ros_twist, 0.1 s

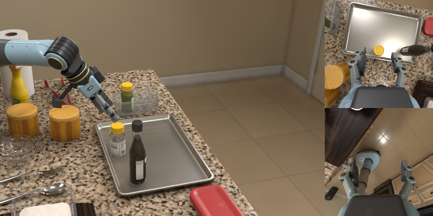R 515 -241 186, 0 0 -100, 0 -100 0, 104. L 504 441 151, 33 42 -85, 80 -61 1, 66. Camera 1147 -500 774, -40 79 -47, 88 47 2

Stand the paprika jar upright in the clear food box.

right_twist: {linear: {x: 0.000, y: 0.000, z: 0.000}, angular: {x: 0.00, y: 0.00, z: 0.00}}
right_gripper: {position: 0.104}
left_twist: {linear: {x: 0.013, y: 0.018, z: -0.051}, angular: {x: 0.00, y: 0.00, z: 0.00}}
left_gripper: {position: 0.066}
